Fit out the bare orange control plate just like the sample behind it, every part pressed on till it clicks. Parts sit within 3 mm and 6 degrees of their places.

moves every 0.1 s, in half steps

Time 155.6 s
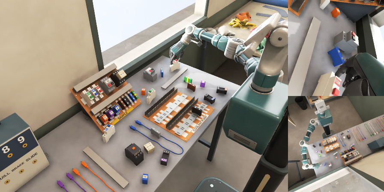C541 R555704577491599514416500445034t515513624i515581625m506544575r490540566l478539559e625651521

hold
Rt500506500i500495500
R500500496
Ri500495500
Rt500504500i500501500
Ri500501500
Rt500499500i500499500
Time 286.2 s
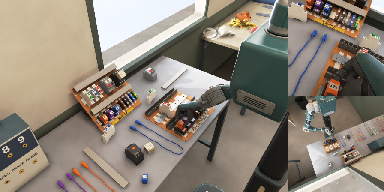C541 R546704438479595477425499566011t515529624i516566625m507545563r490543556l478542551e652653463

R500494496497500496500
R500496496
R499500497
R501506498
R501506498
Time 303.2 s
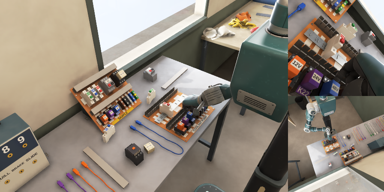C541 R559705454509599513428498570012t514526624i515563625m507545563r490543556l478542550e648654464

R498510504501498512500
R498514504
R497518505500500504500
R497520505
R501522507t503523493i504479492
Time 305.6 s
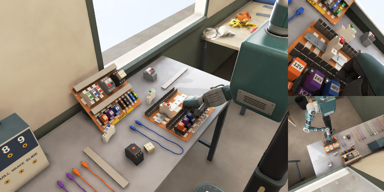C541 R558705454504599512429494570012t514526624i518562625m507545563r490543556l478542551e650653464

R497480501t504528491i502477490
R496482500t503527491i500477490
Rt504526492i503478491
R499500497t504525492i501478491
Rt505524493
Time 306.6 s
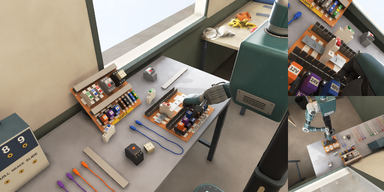C541 R558703454498600507430494571012t515526624i515563625m507545563r490543556l478542551e653651465

R507508499490504511500
R502506496
R497506496
R496508498
hold
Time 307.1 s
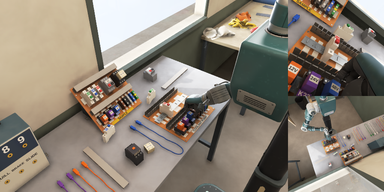C541 R559704454493600503432494573012t515526624i515563625m507545563r490543556l478542551e656649465

hold
R498502499
R498498499498498499500t502525492
R496496500496488498500e500484524
R496496500495482497500
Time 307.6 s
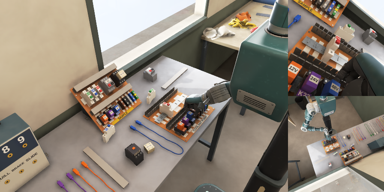C541 R559704454494600501430495571012t515526624i515563625m507545563r490543556l478542551e656648467

R497498501495486497500
R500502500
R501504498
R501506498t501524492
hold
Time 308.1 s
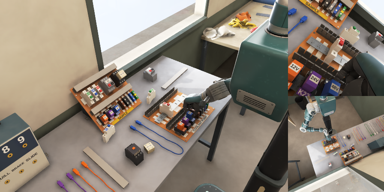C541 R558704454495600498425497566012t515526624i515563625m507545563r490543556l478542551e656646470

hold
R501502498
R501498498
R502496496503502499500
R503494495
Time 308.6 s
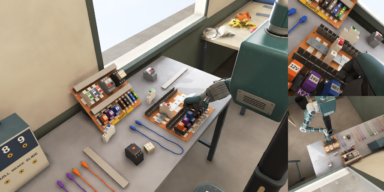C541 R559704454495600499426497567012t514526624i515563625m507545563r490543556l478542551e656646470

hold
R500500496
R499504497
R499506497
hold
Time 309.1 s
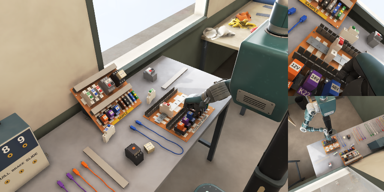C541 R559704454495600499426497567012t513526624i515563625m507545563r490543556l478542551e656647469

R501502498
hold
hold
R502506496502504501500
R504510495505508503500
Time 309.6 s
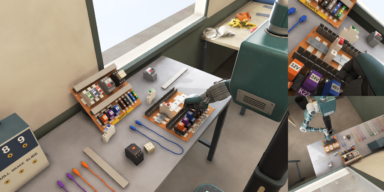C541 R559705454494600500426496568012t513527624i515563625m507545563r490543556l478542551e656647469

R504514495
R504518495
R504520497
R504522497
R504522497t504522493
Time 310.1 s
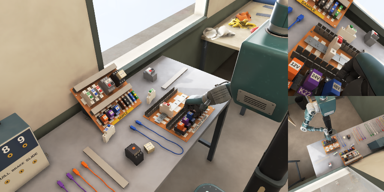C541 R559706454493600502428493569011t513528624i515564625m507545563r490543556l478542551e657648467

hold
hold
R504520497499502497500t505531488i506470487
R504524497499504497500t506534486i507467484
R504528497t506535486
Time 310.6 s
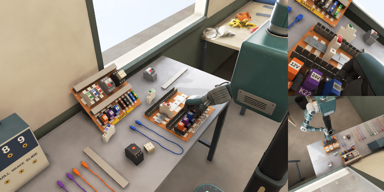C541 R559706454492600502429493571011t513528623i515564625m507545563r490543556l478542551e657648466

R504530497
R504534497
R507534499
R507538499
R497500501500500500500
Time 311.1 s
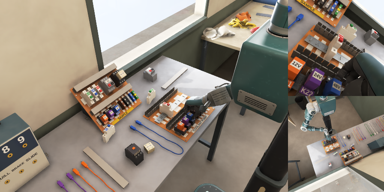C541 R559707453492600502429492570011t513529623i515565625m507545563r490543556l478542551e657648466

hold
hold
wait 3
Rt503519494i503482494
R498502499t500501500i500499500
Rt500499500i500501500
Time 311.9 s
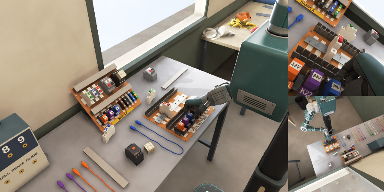C541 R559706453492600502429493570012t513527624i515565625m507545563r490543556l478542551e657648466

R498500499t500499500i500502500
Rt500499500i500502500
R500496500t500498500i500502500
R500488500i500502500
R498474499t500498500i500501500
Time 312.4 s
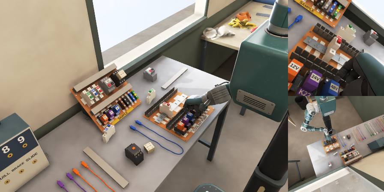C541 R559705454492600502429493571018t513523624i515568625m507545563r490543556l478542551e657648466

R499450497m500500501
R499434497t501499500m500499504r500499502l500499501
R499442497i500501500m500499506r500497503l500500503e496490518
R499462497t502500500m499500506r500499505l500499503
R499482497t501501500i500502500m499500506r500499503l501498506
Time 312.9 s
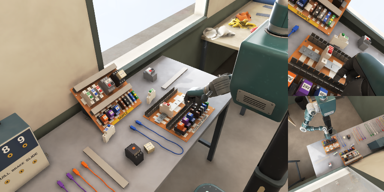C541 R559692454492600502429493571019t514522624i515569625m506544569r490541560l478541554e657647469

Rt501501500m499500505r500501505
Rm500499504r500499505l500500503
Rm500500502r500499505l500500502
Rm500500502
hold
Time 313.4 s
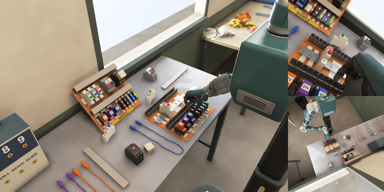C541 R559692454492600502429493571018t515523624i515571625m506543574r490540566l479539559e657647469

B503504500
B510514500
Rl500500501 B519526500
B525535500
B526535500
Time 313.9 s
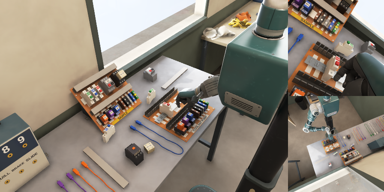C541 R545692450492600502429493570018t515523624i515571625m506543574r490540566l478539560e645647466

B519526500
B509512500
hold
hold
hold
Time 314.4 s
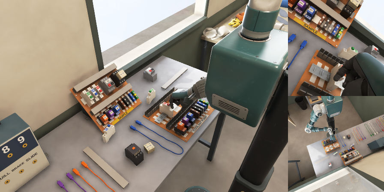C541 R541692450491600502430493571018t515523624i515571625m506543574r490540566l478539560e638646465

hold
hold
hold
hold
hold
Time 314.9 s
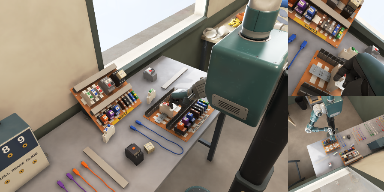C541 R540692450492600502429493571018t515523624i515571625m506543574r490540566l478539560e638647465

R499490502500496500500t500496500i500503500
R493482510500488500500t500490500i500509500
R483482527501470498500t500490500i500509500
R474486541502454496500
R467492555500444496500
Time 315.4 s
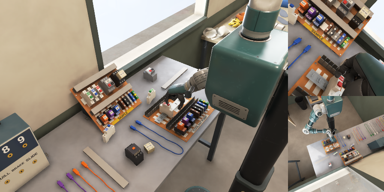C541 R536689456493600501414494551033t515513624i515580625m506543574r490540566l478539560e637640473

R465496559499438497500
R464498562499434497500
R465498561501434498500
R465496561501436498500
R465496559501438498500
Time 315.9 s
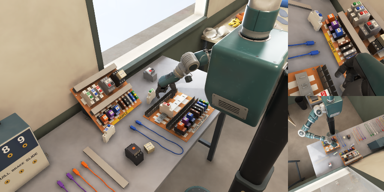C541 R527689472498600498400497496034t515513624i515580625m506543575r490540566l478539560e631622490

R465498559503440499500e448452544
R466498557503440499500e444468533
R466498557503438499500
R465498554501436498500
R464498556503434499500
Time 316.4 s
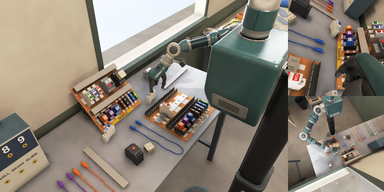C541 R518689489500600499417499444034t515513624i515580625m506543575r490540566l478539560e616617498

R464498556503434499500
R468510549502440501500
R474526541502450501500
R485530526504466500500
R493520514504480500500
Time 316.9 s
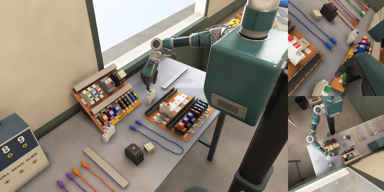C541 R511693500500600500449500414034t515513624i515580625m506543575r490540566l478539560e594622497

R500510504
R500504500500498500500
hold
hold
R499504497
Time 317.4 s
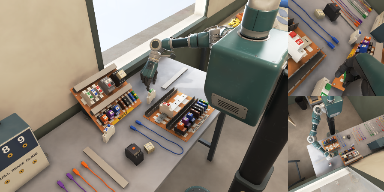C541 R511694500500600500451500413034t515513624i515580625m506543575r490540566l478539560e592622496

R499512497
R501524498
R501534498
R501538498
R500532496
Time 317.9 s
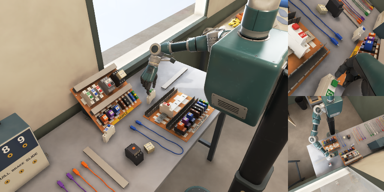C541 R511702501500600500451500413034t515513624i515580625m506543575r490540566l478539560e590625494

R500520496502500501500
R502510496
R501502498
hold
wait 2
Rt500504500i500497500
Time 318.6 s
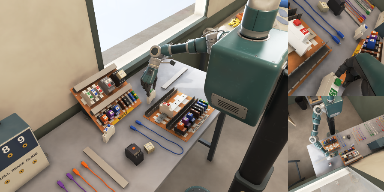C541 R511704501500600501451500413033t515513624i515580625m506543575r490540566l478539560e589627494

R499500497t500506500i500495500
hold
R502500496t500504500i500495500
Rt500504500i500496500
Rt500502500i500498500
Rt501509499i501492499m500500498r500500498l501500498
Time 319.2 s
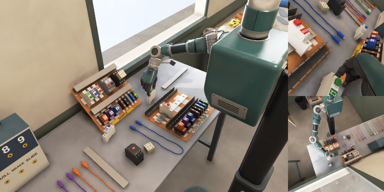C541 R511705500500600501451500413026t515518624i515576625m506543574r490540566l478539560e589627493

R499498497t502515497i502485497m500500497r500500497
R501488494501496498500t502516497i502484497m500500497l501500497
R502470486500488500500t501517497i501482497m500500497r500500497e499484511
R507442468500474500500i502482497m500500497r500500497l501500497e505472518
R512418452500458500500m500500497r500500497e505466518
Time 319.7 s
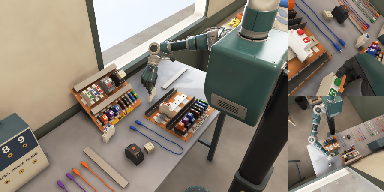C541 R512697497500600501462501407024t515519624i515574625m506543569r490540562l479539556e590624495

R512406437500444500500i502483496m500500497r500500497l500500498e497466516
R515412432500438500500t501518496m500500497r500500497l500500498e487468514
R515438427499436497500
R515464427499434497500m500500497r500501498l500501498
R515486427498434499500
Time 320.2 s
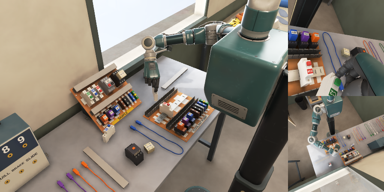C541 R516681479500600500518501402024t515519624i515574625m506543565r491540558l479540553e587617498

R516496430500434500500
R516508430501434498500m500501498r499501499l500501499
R514520429499436497500e454506485
R513546435498444499500
R512570448500452500500m500501499r500501499l500501499
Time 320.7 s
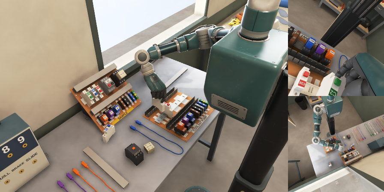C541 R519687463500600500567500426024t515519624i515574625m506544563r490541557l478541552e577620494

R511578463500468500500
R506568478500482500500
R502546490500492500500
R500522496
R501506498
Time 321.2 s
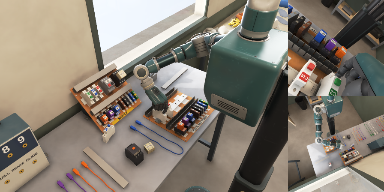C541 R520700459500600499576499435025t515519624i515574625m506545562r490542556l478542551e572626489

hold
hold
R499498497
hold
R500500496501502498500
R500502496t501519496i503482496r500501499
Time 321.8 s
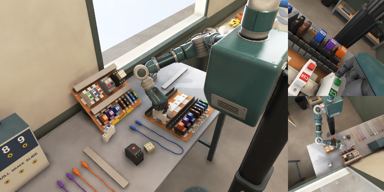C541 R520700459501600500576499435025t515519624i515574625m506545562r490542556l478542551e572627489

R502506496
R502510496
R502512496
R499510497
R501510498
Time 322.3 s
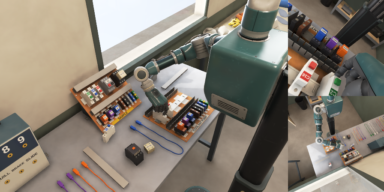C541 R520703459501600500576499434025t514520624i516574625m506545562r490543555l478542551e572628488

R503512499501500498500
R503516499
R503520499
R503524499
R504526500500500500500
